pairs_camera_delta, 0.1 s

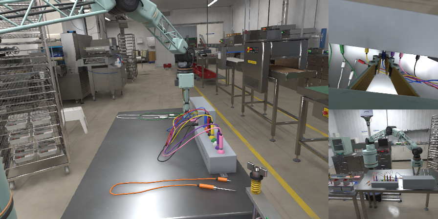R 129 24 1353, 5 96 27, 4 27 -96, 12. Base. Camera 473, -6 -96 -27

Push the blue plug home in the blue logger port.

position x=+8 y=+0 z=+0 rotation rx=+0.0 ry=+0.0 rz=+0.1 grip=-12 | base forward=+0 left=+0 turn_left=+0.0
